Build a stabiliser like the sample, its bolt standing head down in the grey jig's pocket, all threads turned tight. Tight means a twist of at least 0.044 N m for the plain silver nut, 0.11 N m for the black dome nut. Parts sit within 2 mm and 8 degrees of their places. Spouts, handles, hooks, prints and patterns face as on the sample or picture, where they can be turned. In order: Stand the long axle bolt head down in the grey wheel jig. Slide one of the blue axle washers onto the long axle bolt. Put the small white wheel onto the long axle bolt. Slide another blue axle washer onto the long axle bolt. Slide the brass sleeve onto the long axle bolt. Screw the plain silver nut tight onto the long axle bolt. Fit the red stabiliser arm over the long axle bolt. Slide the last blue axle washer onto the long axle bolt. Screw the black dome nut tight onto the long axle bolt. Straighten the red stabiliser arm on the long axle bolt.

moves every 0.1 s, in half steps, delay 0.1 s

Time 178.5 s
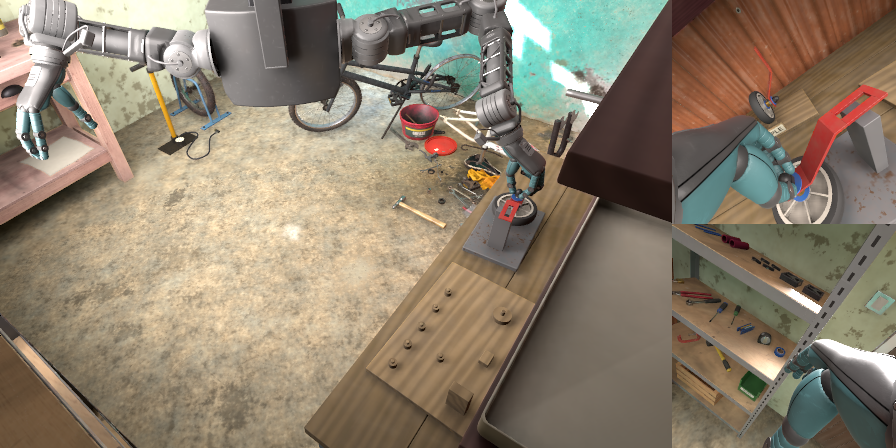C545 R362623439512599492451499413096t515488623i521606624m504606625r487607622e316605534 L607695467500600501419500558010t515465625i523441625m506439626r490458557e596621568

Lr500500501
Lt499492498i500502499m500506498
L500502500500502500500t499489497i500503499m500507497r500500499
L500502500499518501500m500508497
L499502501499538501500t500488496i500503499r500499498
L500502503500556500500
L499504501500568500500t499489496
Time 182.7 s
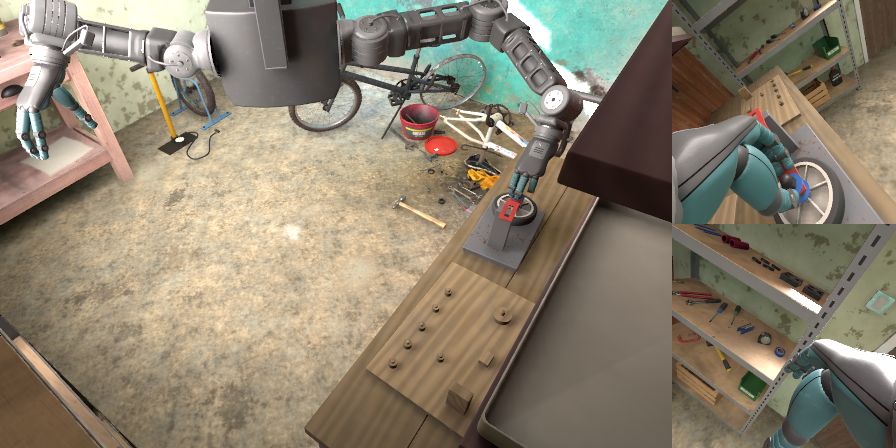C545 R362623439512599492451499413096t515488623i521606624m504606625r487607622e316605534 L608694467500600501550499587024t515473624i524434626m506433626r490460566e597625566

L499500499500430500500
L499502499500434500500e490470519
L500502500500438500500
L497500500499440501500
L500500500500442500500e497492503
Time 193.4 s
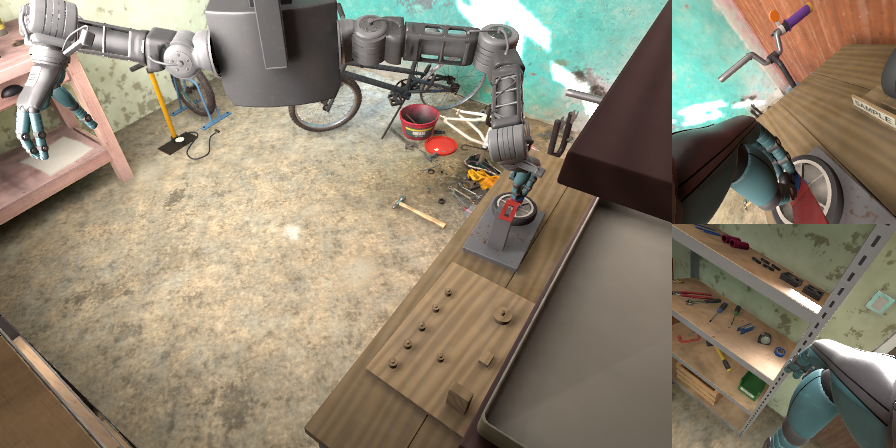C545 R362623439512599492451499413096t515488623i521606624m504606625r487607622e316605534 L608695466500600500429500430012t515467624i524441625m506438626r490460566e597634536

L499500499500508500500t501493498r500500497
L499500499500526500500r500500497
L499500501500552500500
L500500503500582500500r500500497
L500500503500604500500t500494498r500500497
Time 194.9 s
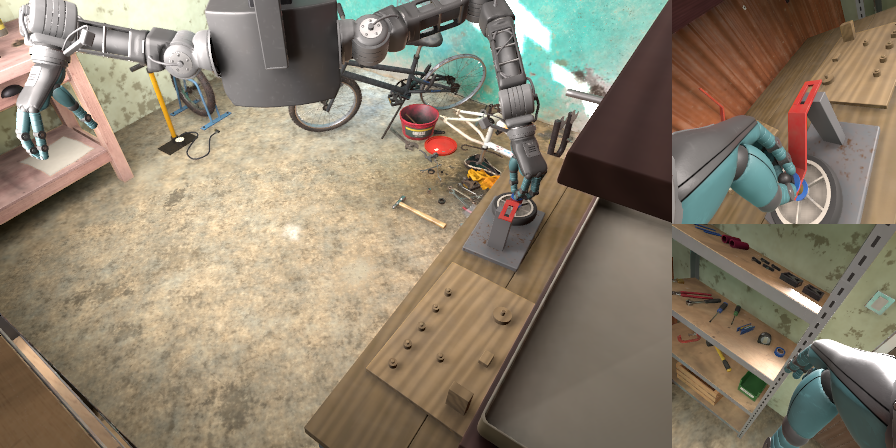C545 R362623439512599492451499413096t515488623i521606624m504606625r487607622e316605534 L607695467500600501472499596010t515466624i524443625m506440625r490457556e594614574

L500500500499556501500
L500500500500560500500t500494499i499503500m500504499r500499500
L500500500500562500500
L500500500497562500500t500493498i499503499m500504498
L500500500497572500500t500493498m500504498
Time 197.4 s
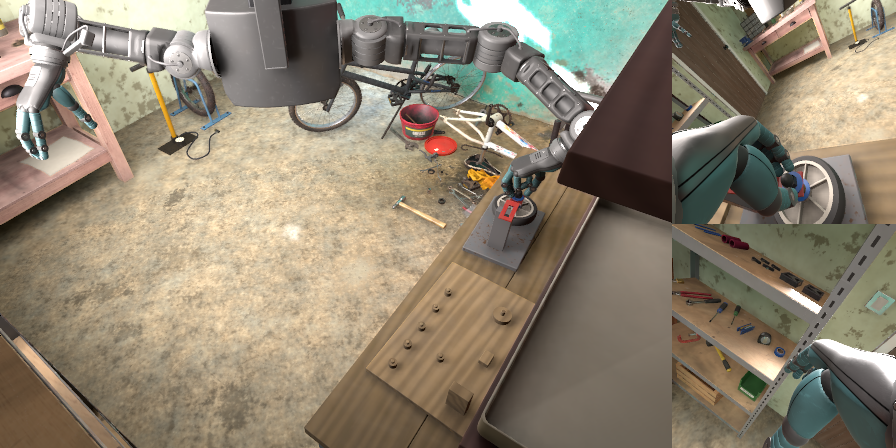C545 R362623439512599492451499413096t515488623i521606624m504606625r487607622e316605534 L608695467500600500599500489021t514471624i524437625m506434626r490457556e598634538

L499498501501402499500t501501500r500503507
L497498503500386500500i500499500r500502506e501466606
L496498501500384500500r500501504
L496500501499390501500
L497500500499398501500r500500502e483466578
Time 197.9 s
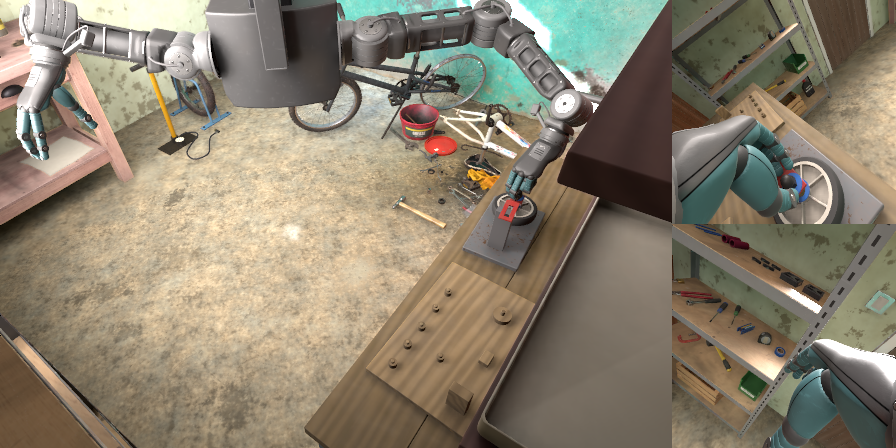C545 R362623439512599492451499413096t515488623i521606624m504606625r487607622e316605534 L608694467501600501569499573024t515472624i524434625m506433626r490460565e598626560

L497500500500414500500r500500501
L499500499499430499500
L500502500500436500500
L500500500500438500500
L499500499500440500500
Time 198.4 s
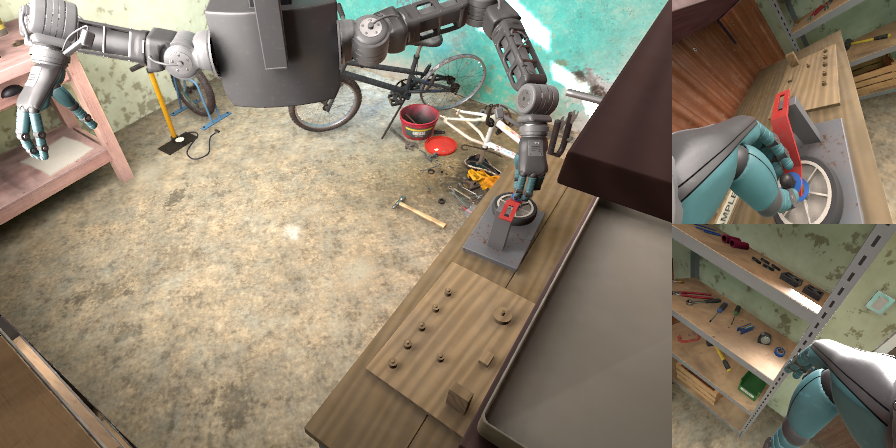C545 R362623439512599492451499413096t515488623i521606624m504606625r487607622e316605534 L608694467500600501504499600024t515472624i524434625m506433626r490460566e594617573

L497500500500442500500e496482501
L499500499500444500500e500508508
L501500499500442500500e504534510
L501500499500430500500e509552503
L501498496499416499500
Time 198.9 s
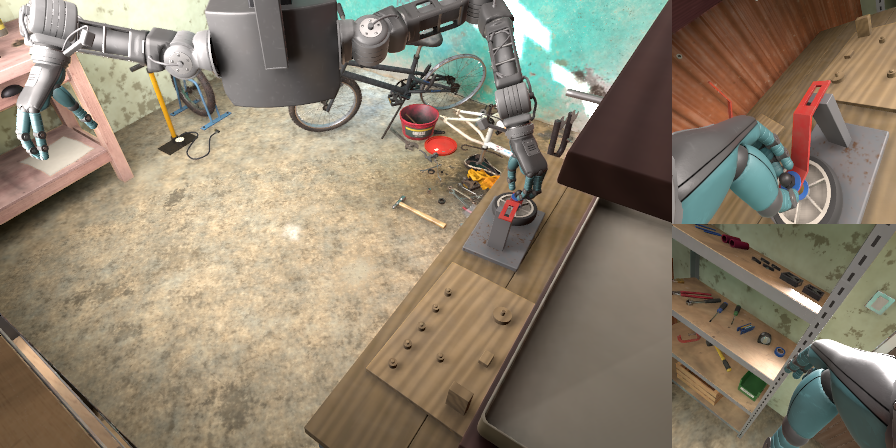C545 R362623439512599492451499413096t515488623i521606624m504606625r487607622e316605534 L607695467500600501453499588024t515472624i524434625m506433626r490460566e594616574

L501498496499404499500
L503498497501394499500e520534427
L503498497501386499500
L500500497501382499500
L499502499503382500500
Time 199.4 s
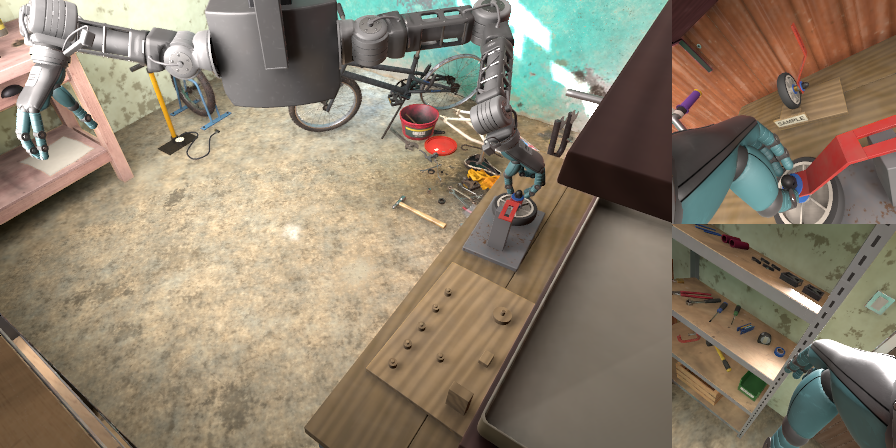C545 R362623439512599492451499413096t515488623i521606624m504606625r487607622e316605534 L607694466500600499401500514024t515472624i524434625m506433626r490460566e598626561

L500504500503386500500
L500506500503400500500
L500508500503424500500e495514439
L500506500501452501500
hold
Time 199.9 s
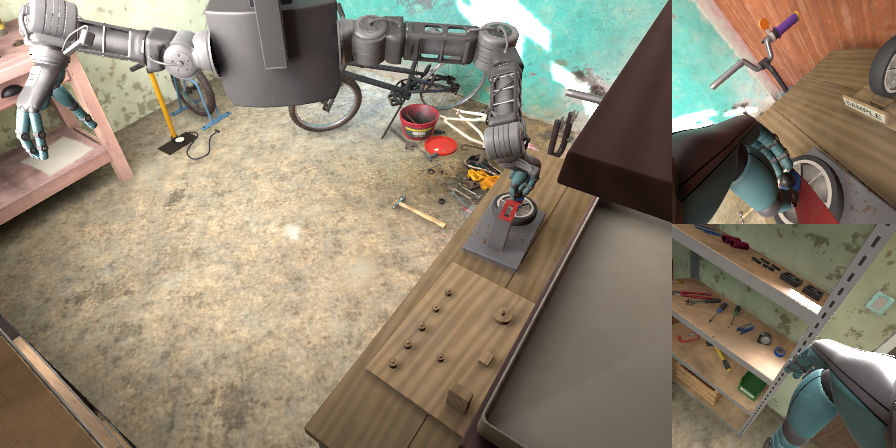C545 R362623439512599492451499413096t515488623i521606624m504606625r487607622e316605534 L607695466500600500425500433024t515472624i524434625m506433626r490460566e598634538

hold
L499502501501500499500
hold
L500500500500500500500
Lt500497500i500504500m500506499
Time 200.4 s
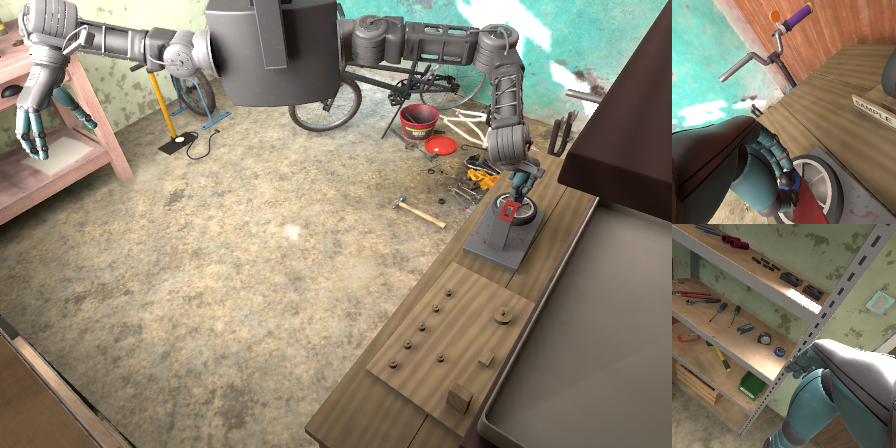C545 R362623439512599492451499413096t515488623i521606624m504606625r487607622e316605534 L607696466500600500429500430024t515472624i524434625m506433626r490460566e597634536

hold
Lt500497500i500504500
Lt500497500i500504500m500502500
Li500504500m500499500
Lt500497500i500504500m500499500
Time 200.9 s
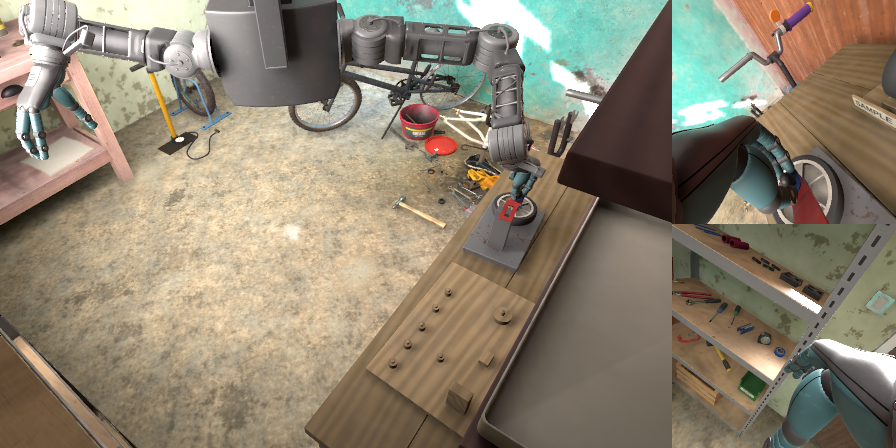C545 R362623439512599492451499413096t515488623i521606624m504606625r487607622e316605534 L608695466500600500429500430015t515468624i524440625m506438625r490460566e597634536

Lt500497500i500504500
Lt500497500i500499500
Lt499500500i500502500m500501500
Lt500496499i499504499m500503499r500500499
L500500500500508500500t500497499r500500497
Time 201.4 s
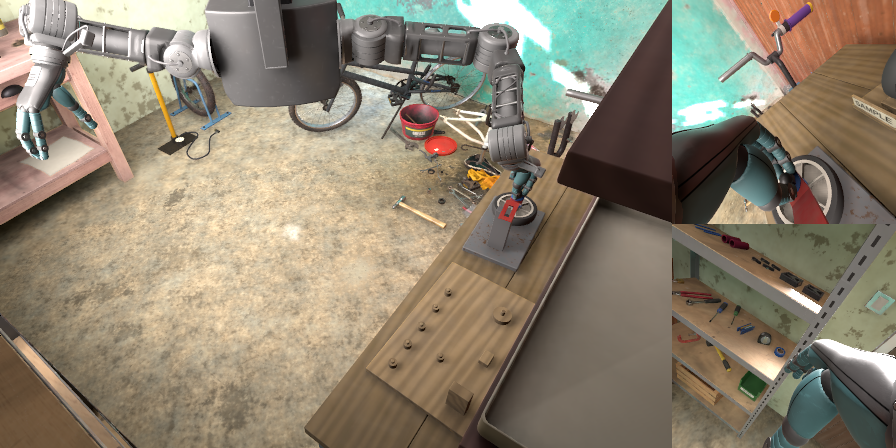C545 R362623439512599492451499413096t515488623i521606624m504606625r487607622e316605534 L608695466500600500429500430013t515467624i524441626m506437625r490460566e597634536

L500500500500526500500t501495498i499505498m500503499
L499500501500554500500t501494498r500500497
L499502501500584500500t501493498m500503499r500500497
L499502501500604500500
L499500501499612501500t500493498r500500497
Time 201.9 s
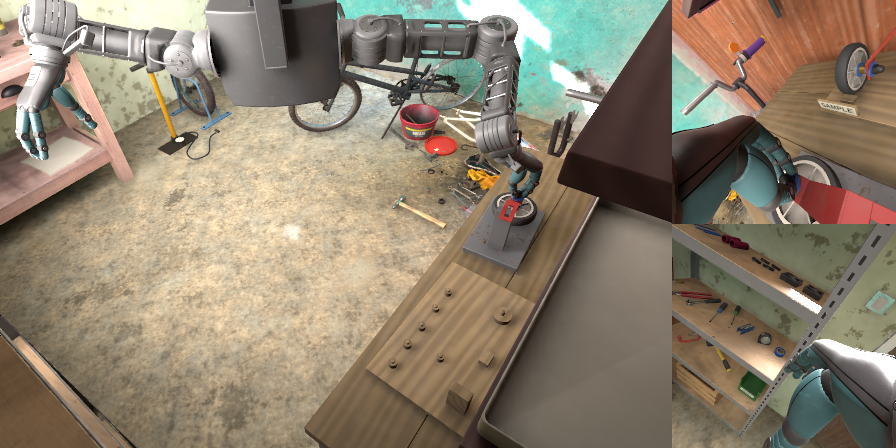C545 R362623439512599492451499413096t515488623i521606624m504606625r487607622e316605534 L607695466500600500404500470010t516466624i524443625m506439625r490460561e598632544

L499500504499616501500t500492498i499505498e492470603
L499502504500618500500t500491497i499506498m500504499r500499497
L499500504499612501500t500490497
L499502504499600501500r500499498
L500502503499590501500r500499499e485464538
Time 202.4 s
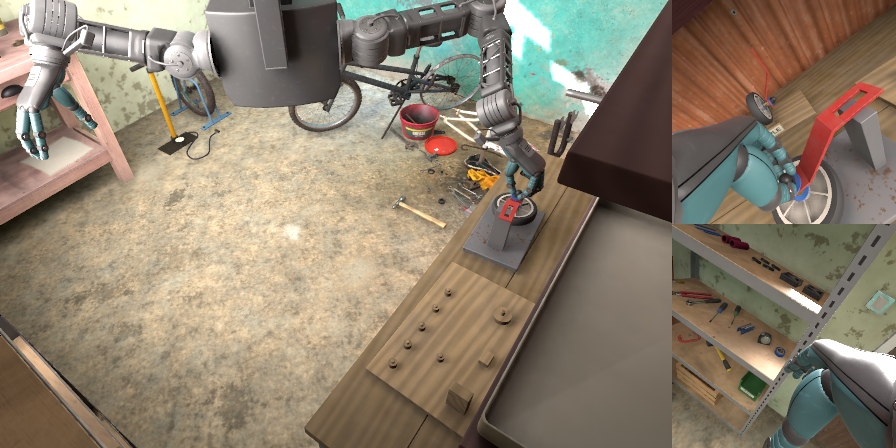C545 R362623439512599492451499413096t515488623i521606624m504606625r487607622e316605534 L607695467500600501426500567009t516465623i524443625m507439625r490459558e596623569

L500502503500578503500e489454514
L501502501500564503500r500499499e493454499
L501502501499558501500
L501502501499556501500
L500502500499556501500
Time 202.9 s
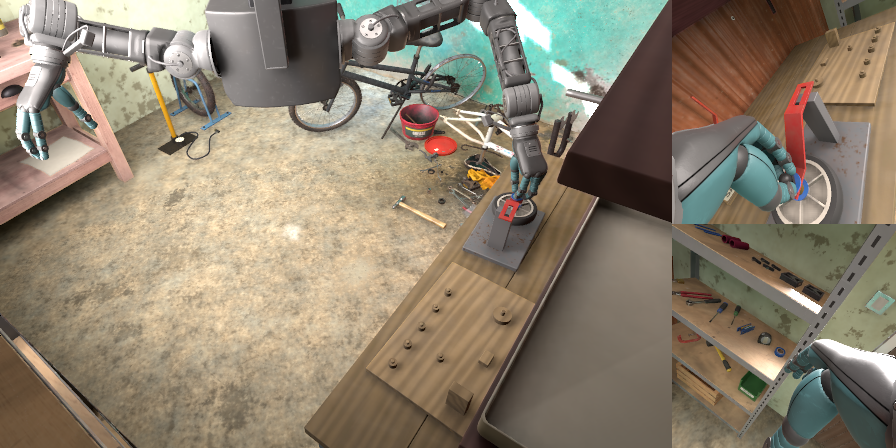C545 R362623439512599492451499413096t515488623i521606624m504606625r487607622e316605534 L607695467501600500482500598009t515465623i524443625m507439625r490458556e594614574

L500502500499558501500
L500500500500560500500t501492498r500499500
L500500500500562500500
L500500500500572500500t501493498
L501500501500588500500t500494498i499503499m500503499
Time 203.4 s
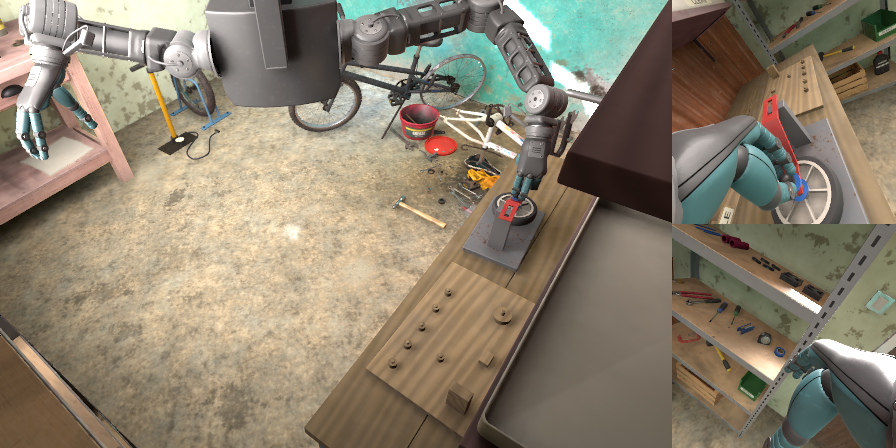C545 R362623439512599492451499413096t515488623i521606624m504606625r487607622e316605534 L608695467500600500535500594008t516465624i524444625m507440625r490457556e595620571

L503502500500602500500
L504502499499612501500t500492498i499504499
L503502497499616499500t500491497m499504498
L503502497499614499500i499505498
L501502499500602500500
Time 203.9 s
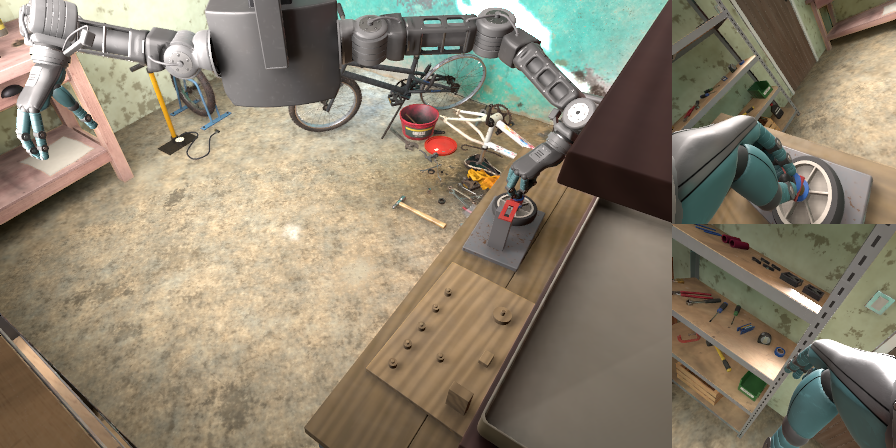C545 R362623439512599492451499413096t515488623i521606624m504606625r487607622e316605534 L608695467500600499597500524008t516465624i524443625m506440625r490457556e599630551

L501502499501578499500
L501502499501550499500
L501502499501524499500
hold
Lt500493498i499504499m500503499
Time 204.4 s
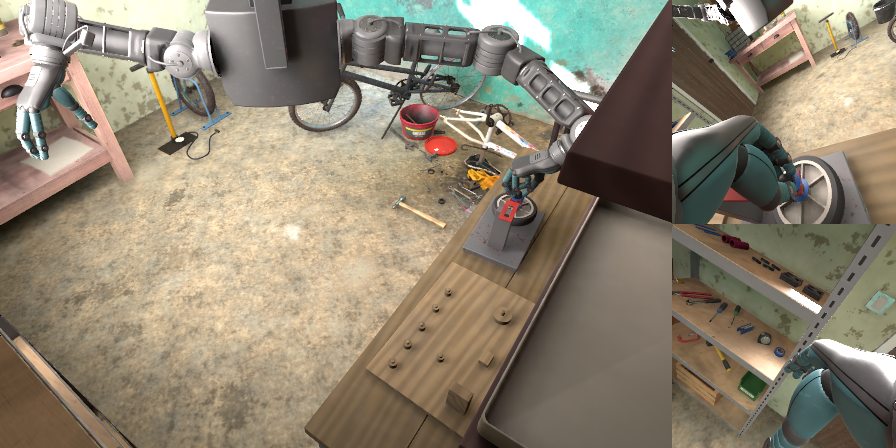C545 R362623439512599492451499413096t515488623i521606624m504606625r487607622e316605534 L608695467499600500596501473008t516465623i524444625m506440625r490457556e597634535

Lt500495498i499503499m501502499
L500502500500496497500t500497499i499502499m500501499
L500500500499486499500t500499500i500501500m500501500
L501498501500482500500t500501500i500499500m499499500
Lt500503500i500496500m500496500
L499498499500494500500t500505500i500492500m500494500r500501501
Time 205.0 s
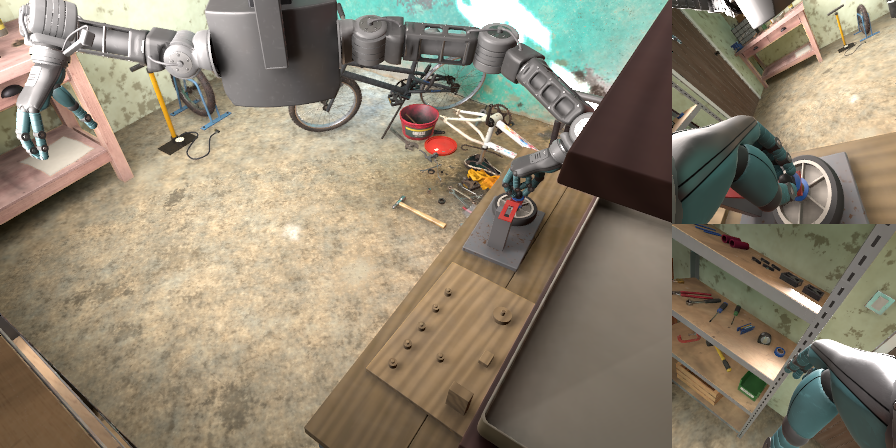C545 R362623439512599492451499413096t515488623i521606624m504606625r487607622e316605534 L609695467500600500598500481010t515466624i524443625m506439625r490457556e598634537

L499496499500488500500t500505500i500492500r500502505
L500496503500466500500m500498500r500501505
L500498503500430500500t500502500r500501505
L499498504500402500500r500501505
L497498503500388500500m501500500r500501504e501468606
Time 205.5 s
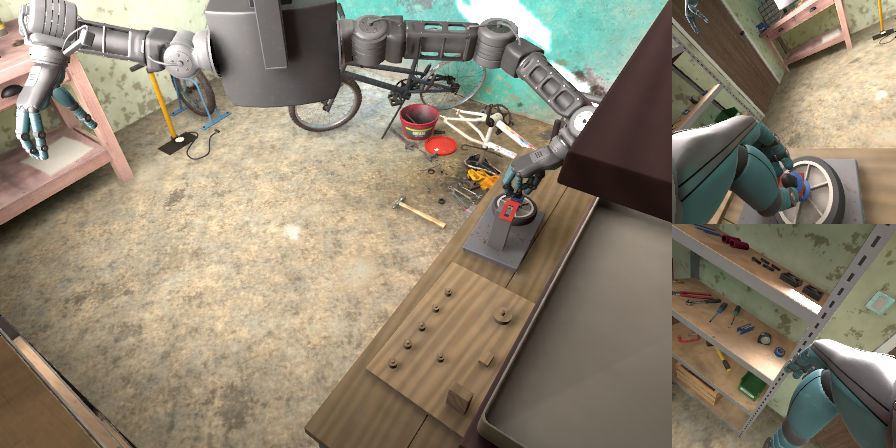C545 R362623439512599492451499413096t515488623i521606624m504606625r487607622e316605534 L608695467500600500600500509023t515471624i524434625m506434625r490458561e598632544

L496498501500386500500r500501503
L496500499499390501500
L497500500499396501500
L497498500499412501500e484468557
L497498500500430500500
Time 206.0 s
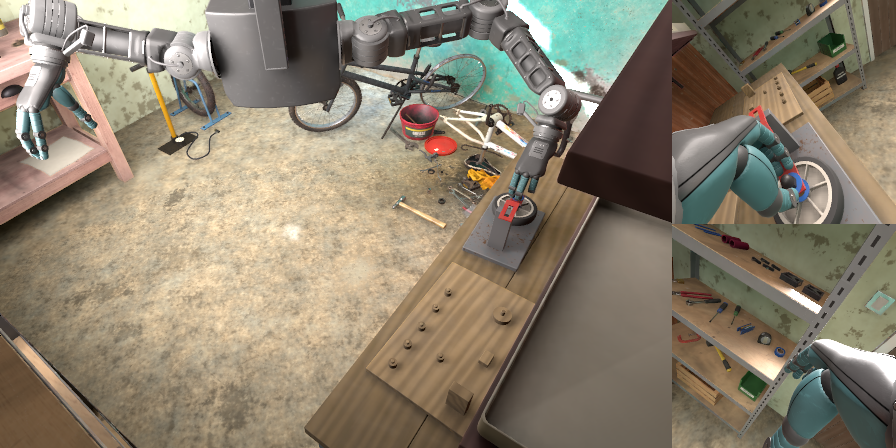C545 R362623439512599492451499413096t515488623i521606624m504606625r487607622e316605534 L608695467500600501546499589023t515472624i524434625m507434625r490460566e596622568

L499502499500438500500
L499502499500438500500
L500500500500440500500
L499500499500442500500e496482501
L499500499500444500500e501514504
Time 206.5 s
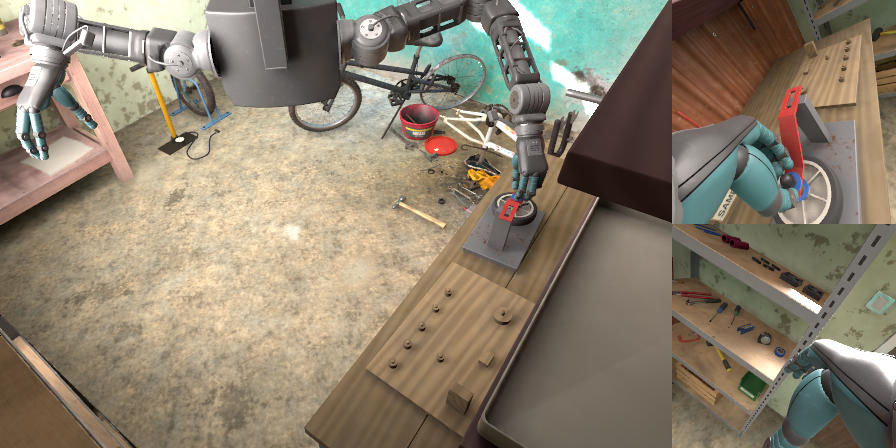C545 R362623439512599492451499413096t515488623i521606624m504606625r487607622e316605534 L607694467500600501488499599023t515472624i524434625m507434625r490460566e593613573

L499500499500442500500e504534510
L501500499499430499500e508550497
L503498497500416497500
L501496496500404497500
L501500496500394500500e520538427
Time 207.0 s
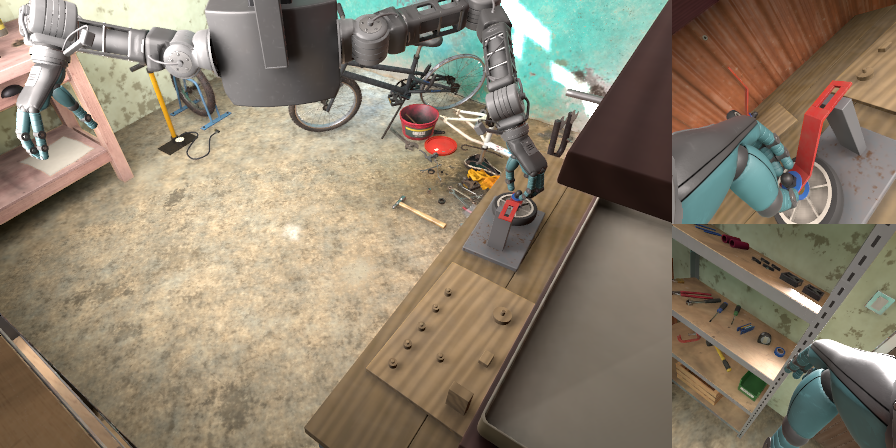C545 R362623439512599492451499413096t515488623i521606624m504606625r487607622e316605534 L607694467500600500434500575023t515472624i524434625m507434625r490460566e595621573

L503500497500386500500
L503500497501382499500
L500500497503382500500
L499504499503386500500
L500506500503400500500
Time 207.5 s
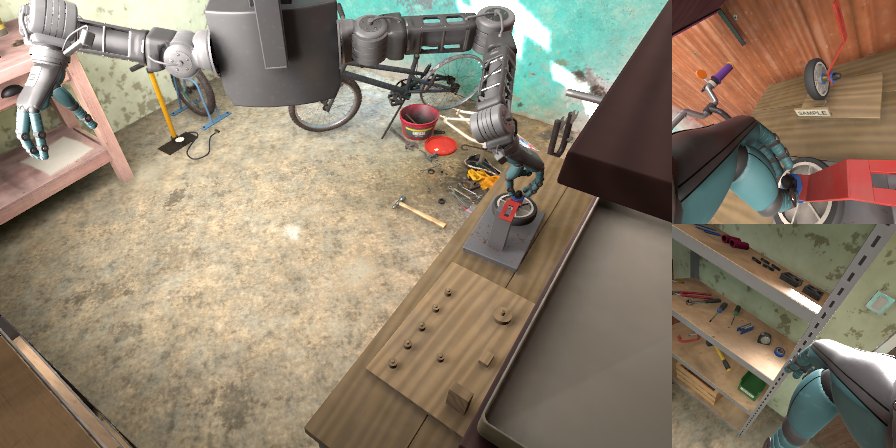C545 R362623439512599492451499413096t515488623i521606624m504606625r487607622e316605534 L608694466500600499402500482023t515472624i524434625m507434625r490460566e599630550

L500508500503424500500
L500506500501452501500
hold
hold
L500502500501500499500
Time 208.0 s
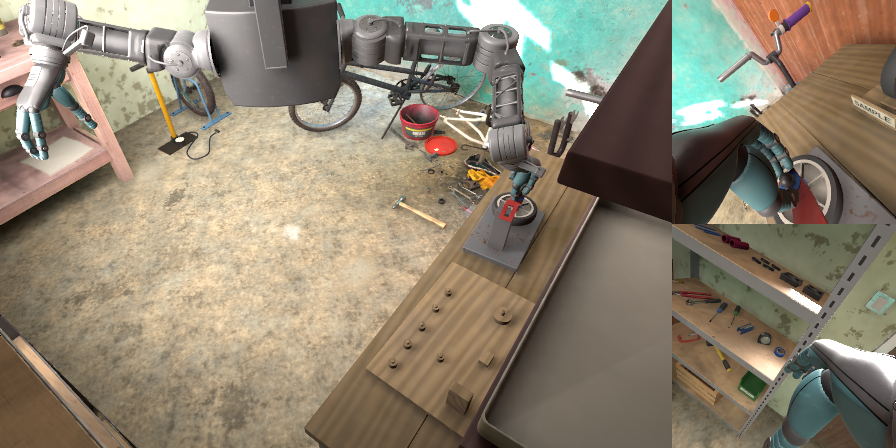C545 R362623439512599492451499413096t515488623i521606624m504606625r487607622e316605534 L608695466500600500429500430023t515472624i524434625m507434625r490460566e597634536

L500500500
L500500500500500500500
Lt500492500i500509500m500504500
hold
Lt500497500i500505500m500504500
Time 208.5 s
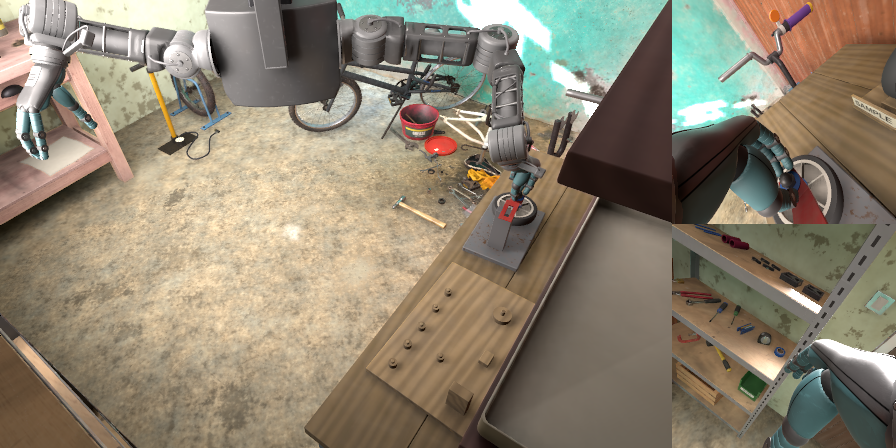C545 R362623439512599492451499413096t515488623i521606624m504606625r487607622e316605534 L608696466500600500429500430021t515471624i524435625m507434625r490460566e597634536

Lt500498500m500504500
Lt500503500m500504500
Lt500499500i499502500m500501500
Lt501489497i498507498m499504498r500500498
Lt502479492i498511496m499508495r500500497
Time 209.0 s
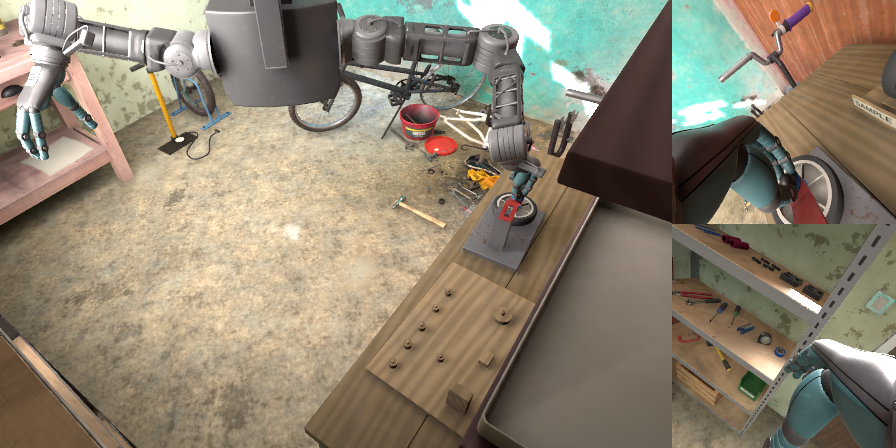C545 R362623439512599492451499413096t515488623i521606624m504606625r487607622e316605534 L608696466500600500429500430013t515467624i524441625m507439625r490460566e597634536

L499500501500508500500t502479492m499509495
L499500501500522500500t501486495i499509497m500508497r500500497
L499500501500544500500r500500497
L497500500500574500500
L497502503499596501500t500486495i498508497r500500497
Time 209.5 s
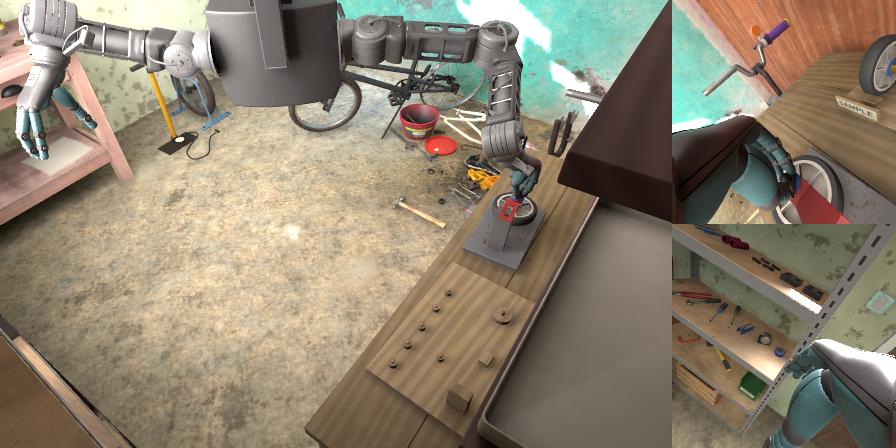C545 R362623439512599492451499413096t515488623i521606624m504606625r487607622e316605534 L608695466500600500414500449007t516464623i524443625m506440625r490460561e598633540

L497502503499604501500t500485495
L497502503500606500500t501483493i498509496m499509496r500499497e498472595
L497502503500606500500t501480492i498511496m499510495
L499502504500608503500t501479491m499511495
L499502504500608503500m500512495r500499499
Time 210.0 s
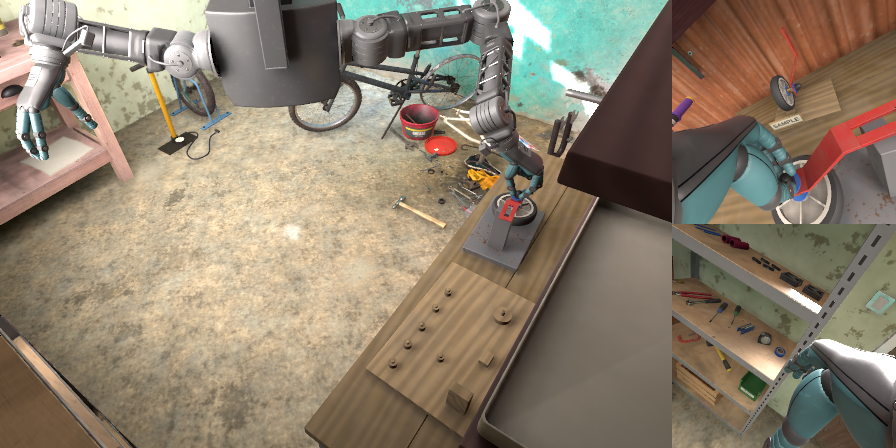C545 R362623439512599492451499413096t515488623i521606624m504606625r487607622e316605534 L607695466501600500409500541006t516463623i524444624m506440625r490459557e598626562

L499504504499598501500t501479492
L500504506499580501500e486460529
L500504506500566503500r499499499e490452507
L500504503500560503500t501482493i497507497m500511495
L500504503500558503500t501483494i498506498m500510496
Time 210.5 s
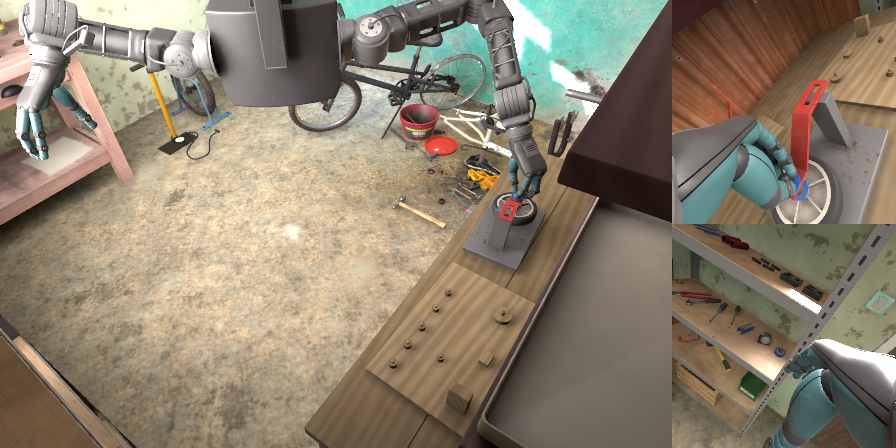C545 R362623439512599492451499413096t515488623i521606624m504606625r487607622e316605534 L607695467501600500465500594005t515463623i524446624m506439625r490457556e594616574

L500504503500556503500t501485494
L503504503500554503500i499505498
L501504501501556501500t502486495m499509496
L501502501501564501500t502487495i498504498m499511495
L501502501500572503500t501486495
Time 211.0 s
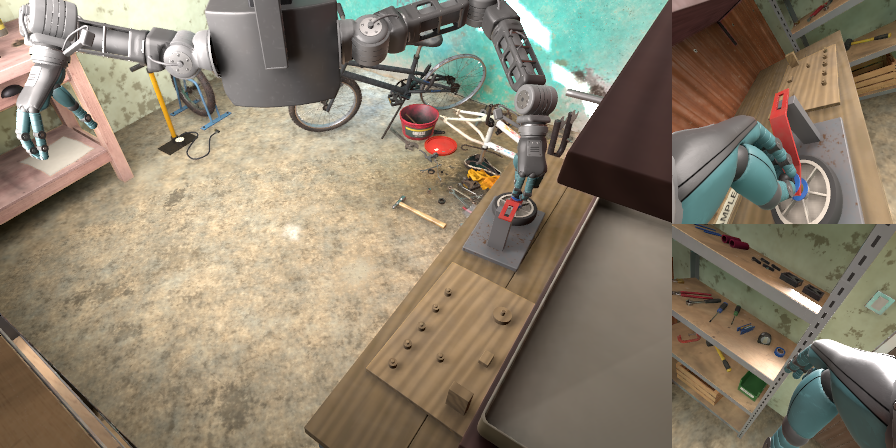C545 R362623439512599492451499413096t515488623i521606624m504606625r487607622e316605534 L607695467501600500516500599005t515463623i524446624m506439625r489457555e594618574

L503502500500576503500t501484494i498506498m500513494
L503502500500574500500t501481493i498507498
L501502499500568500500m500514494
L503502500500562500500m500513494
L503502500501552501500t500482493i499506498m500511495
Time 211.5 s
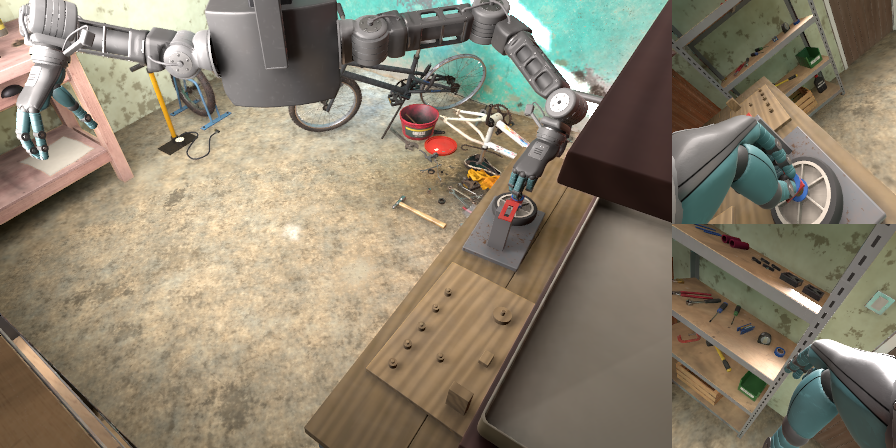C545 R362623439512599492451499413096t515488623i521606624m504606625r487607622e316605534 L608695468500600499572501569005t516463624i523447624m506440625r489457555e597626564

L501502499503542500500t499485494i499505498m500510495
L501502499501526499500t499487495i499504499m500509496
Lt498488496i499503499
Lt498488496m500508497
Lt498489496i499502499
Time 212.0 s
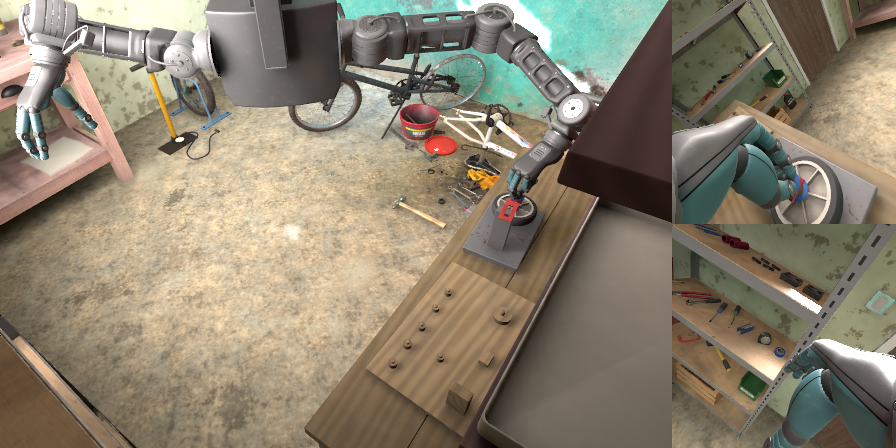C545 R362623439512599492451499413096t515488623i521606624m504606625r487607622e316605534 L608695468500600499588500548006t516464624i523446625m505440625r489457555e598628556

Lt498491497i500502499m500506497
L501502499500490500500t499497499i500501500m500502499
L500500497500482500500t500501500i500499500m500499500
L500498500503486500500t500503500i500497500m500497500
L499498499503492500500t500505500i500495500m500495500
L500498497500490500500t500508500i501488501m500493500r500502504
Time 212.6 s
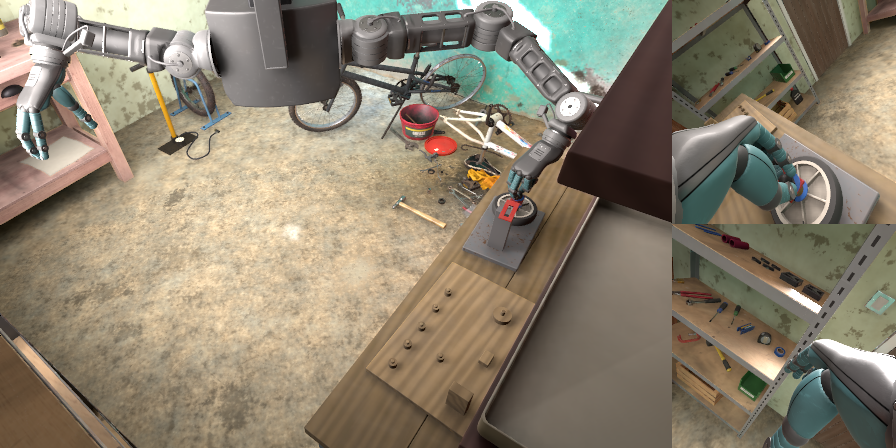C545 R362623439512599492451499413096t515488623i521606624m504606625r487607622e316605534 L608695468500600500583500555010t516466624i524444624m505437625r489457555e598628557

L500500500500484500500t500506500i500488501m501496500r501503506
L499504501500474500500i500493501m501499500r501502508
L497506500500466500500
L497504500500474500500i500501500m500501500r500500504
hold
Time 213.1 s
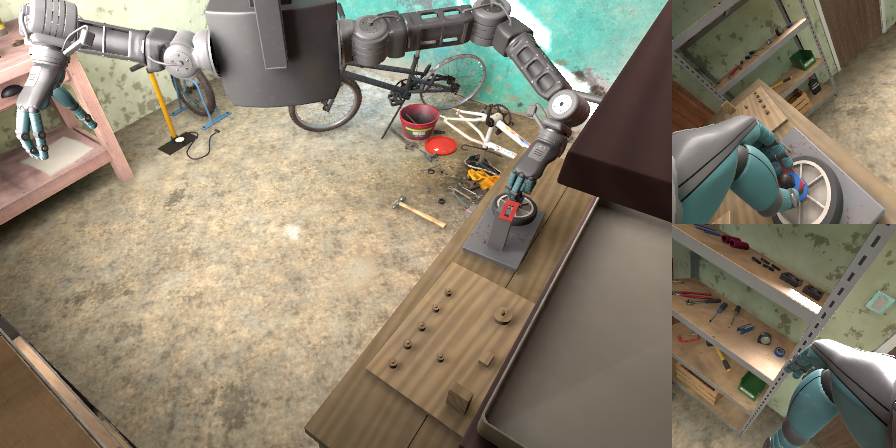C545 R362623439512599492451499413096t515488623i521606624m504606625r487607622e316605534 L608696467500600500570500572025t516472624i524433626m506433625r490460564e598626562

L501500499r500500502
hold
L500500500500498500500t499501501i500499500m500499500
L499500501500492500500
L499500504500482500500t500501500
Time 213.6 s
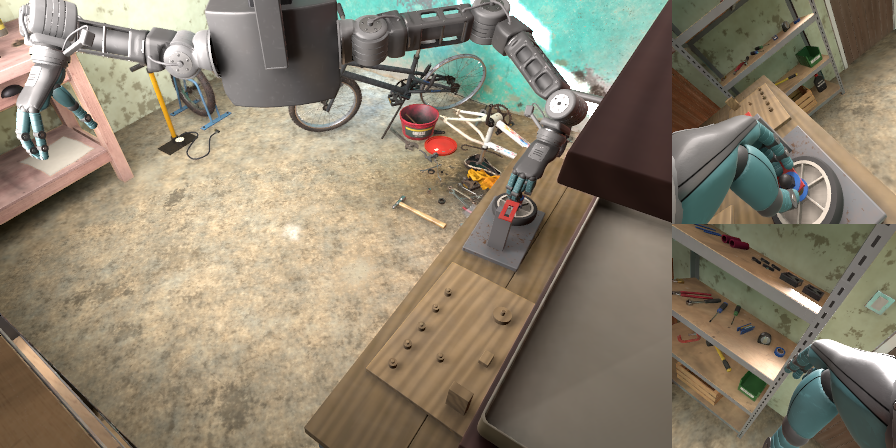C545 R362623439512599492451499413096t515488623i521606624m504606625r487607622e316605534 L608696467500600500568500574025t515473625i524433626m506433625r490460566e598625563

L497498506500468500500
L497496509500458500500
L497496506500462500500
L497498503500472500500
L499498501500484500500
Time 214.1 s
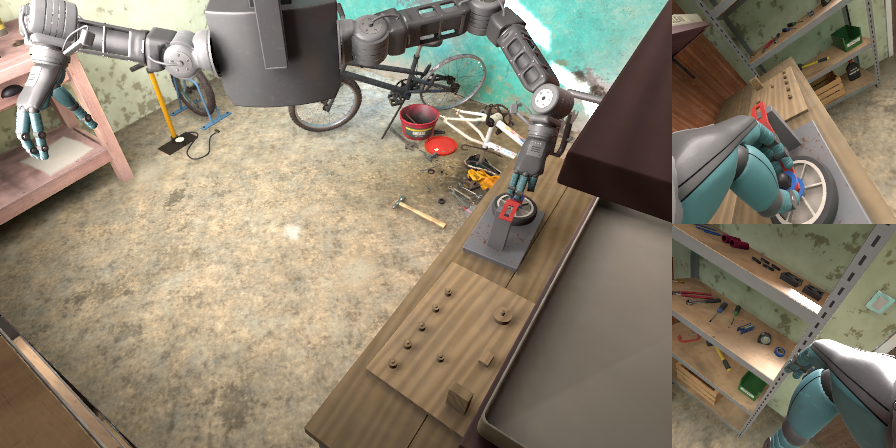C545 R362623439512599492451499413096t515488623i521606624m504606625r487607622e316605534 L607695469500600500543500590027t515474624i524433626m506432625r490460566e596622570

hold
hold
hold
Lt500490500i500506500m500511500
hold
Lt500495500i500506500m500500499
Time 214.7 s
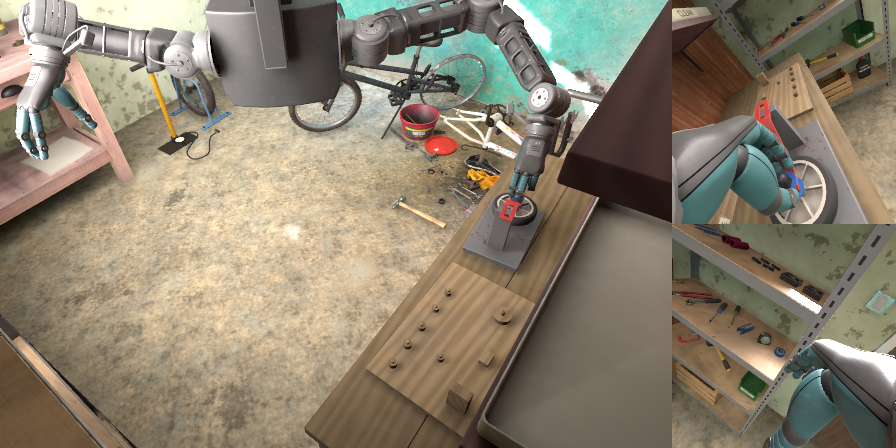C545 R362623439512599492451499413096t515488623i521606624m504606625r487607622e316605534 L607695469500600500539500592019t515470624i524435626m506435627r490460566e595621571

Lt500496500i500506500
Lt500498499i499502499m500505498r500500499
Lt500494498i499503499m500511498r500500497
Lt501493497i499502498m500512497
Lt500493498r500500497
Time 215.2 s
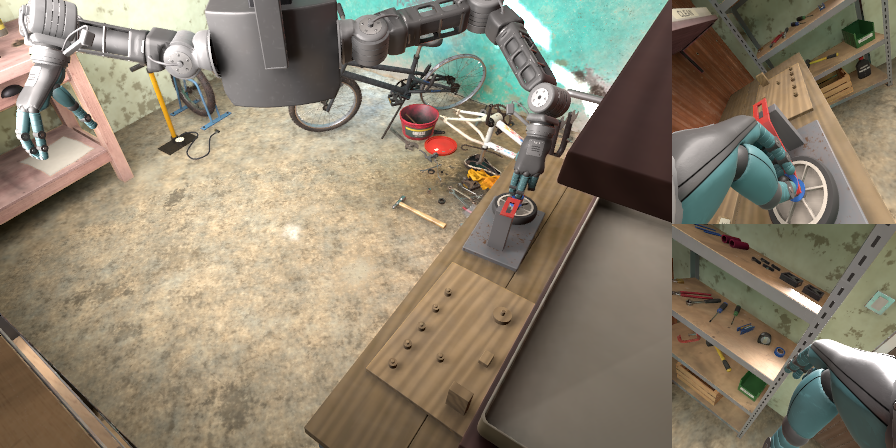C545 R362623439512599492451499413096t515488623i521606624m504606625r487607622e316605534 L607695469500600500539500592009t516463624i523442625m507438626r490460564e595621571

Li500502499r500500497
hold
Lt499495498r500500497
Lm499508497
Lr500499497
L500502500
L501502499
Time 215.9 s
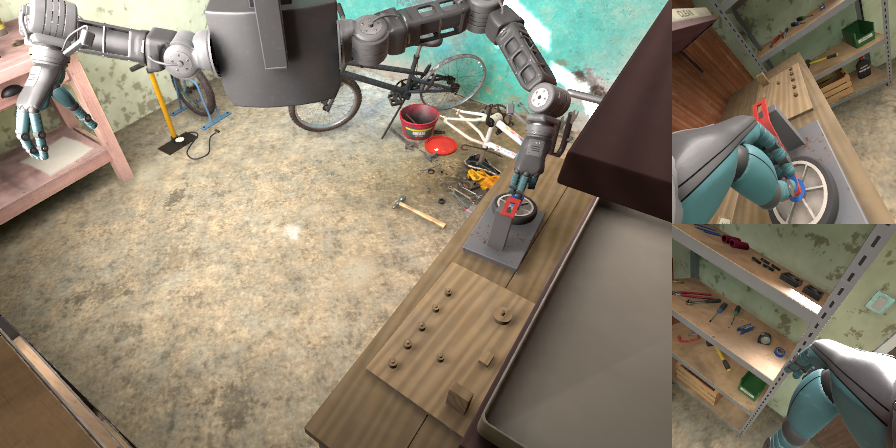C545 R362623439512599492451499413096t515488623i521606624m504606625r487607622e316605534 L607695469500600500539500592006t516462623i523444624m506438626r490459559e595621571

L503502497r500499498
L503502497
L501502496
L503502494
hold
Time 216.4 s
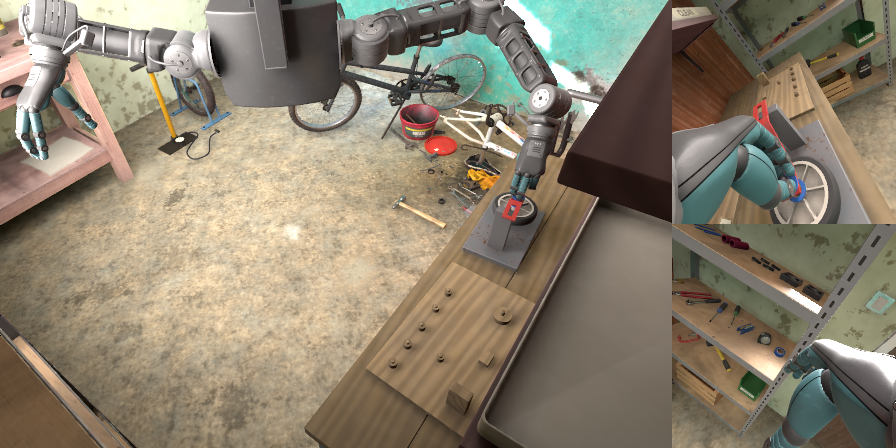C545 R362623439512599492451499413096t515488623i521606624m504606625r487607622e316605534 L607695468500600500539500592005t516462623i523444624m506438626r490458556e596621570

hold
hold
Lt499496499m500506498r500499500
Lt499499499m500502499
Lt500501500i500499500m500499500r500501500
L500502500t500503500i500497500m500497500r500501500
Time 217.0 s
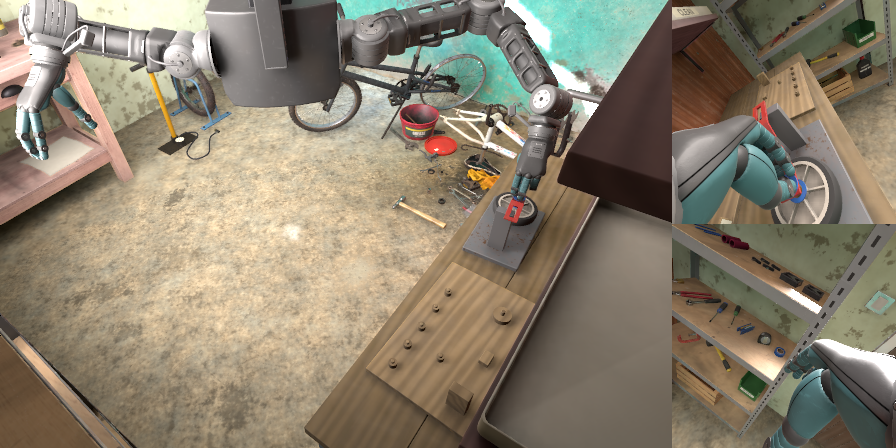C545 R362623439512599492451499413096t515488623i521606624m504606625r487607622e316605534 L608695467500600500539500592006t516462623i523444624m506439626r490457556e596621570

Lt500505500i500494500m500495500
Li500496500
hold
Lt499504501i500497501r500501504
Lt499504501i501496501r500501505
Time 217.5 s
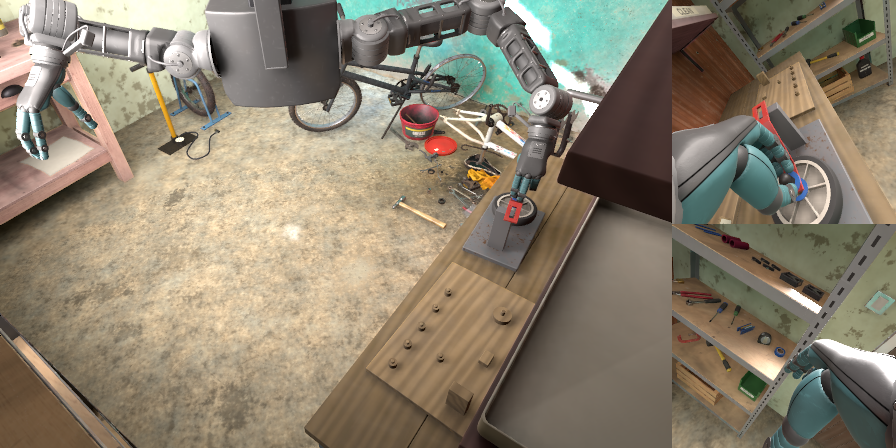C545 R362623439512599492451499413096t515488623i521606624m504606625r487607622e316605534 L608695467500600500539500592016t516467623i523439624m506433626r490458556e596621570

Lt499504501i501496501r500501505
Lr500501506
Li500498501
Lt500501501r500500504
hold
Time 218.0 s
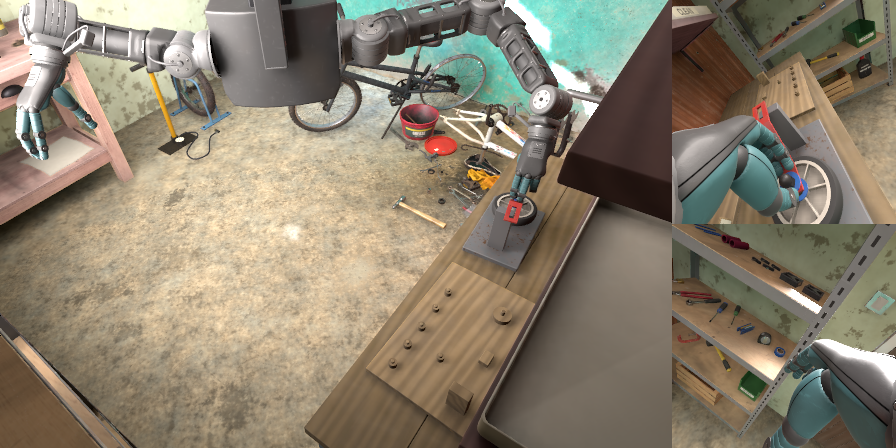C545 R362623439512599492451499413096t515488623i521606624m504606625r487607622e316605534 L608695467500600500539500592023t515472624i524435625m506433626r490460564e596621570

Lt500501500
L500498500500492500500
L500494500500476500500
L500492500500460500500e492484523
L501494501500448500500
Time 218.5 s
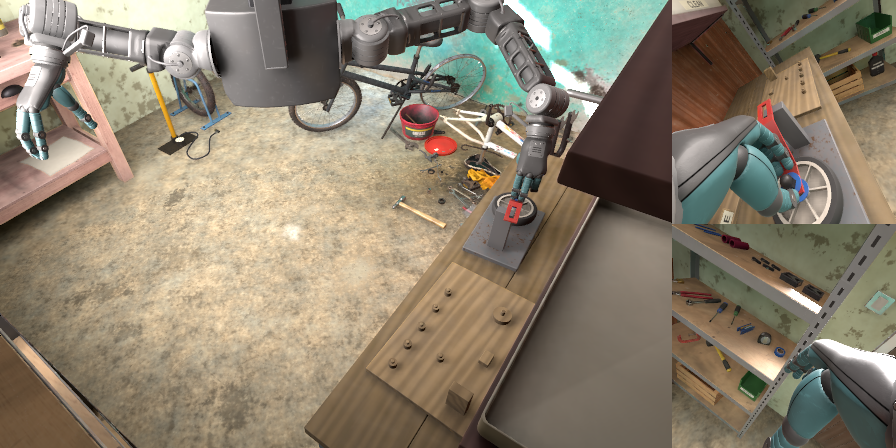C545 R362623439512599492451499413096t515488623i521606624m504606625r487607622e316605534 L608695467500600500528500596025t515473624i524434625m506433626r490460566e595620571

L501498501500444500500
L500500500500442500500
L499500499500442500500
L499500499500442500500e497488500
L500500500500444500500
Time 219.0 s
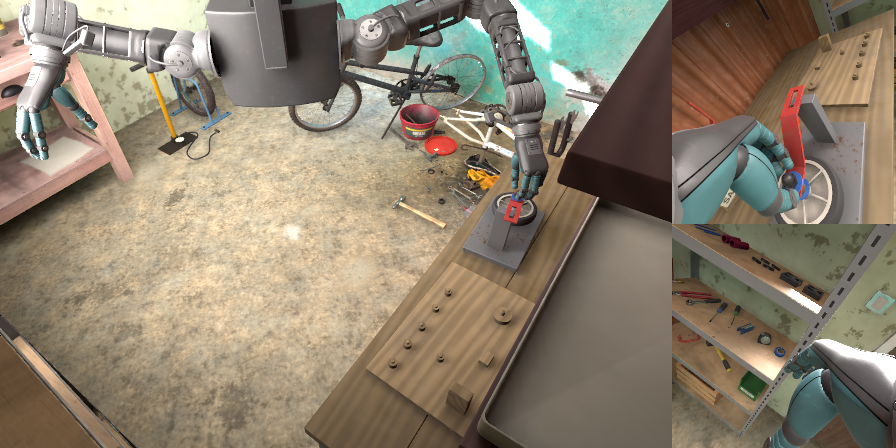C545 R362623439512599492451499413096t515488623i521606624m504606625r487607622e316605534 L607694467500600500478500597025t515473624i524434625m506433626r490460566e593612574

L501500499500442500500
L501500499500432500500
L501500499500418500500
L501500499499406499500
L500504497499398499500
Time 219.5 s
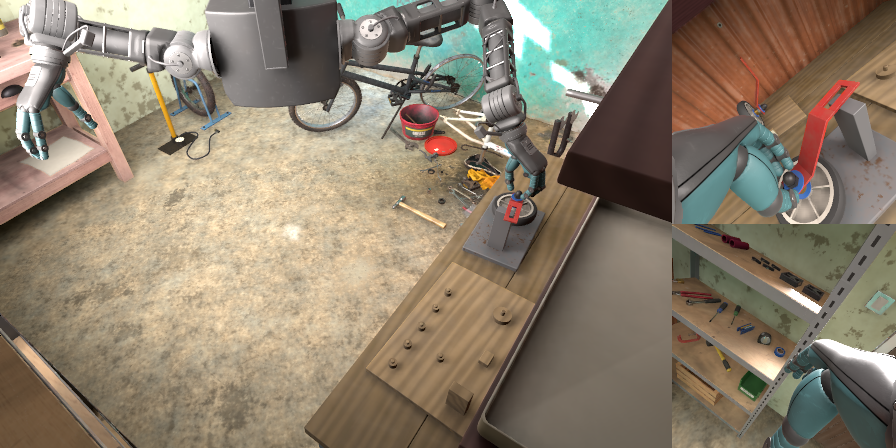C545 R362623439512599492451499413096t515488623i521606624m504606625r487607622e316605534 L607694467499600500424499565025t515473624i524434625m506433626r490460566e595615570

L500508497501402499500
L499510499503424500500
L497508500503450500500
L499506501500476500500
L500502500500492500500
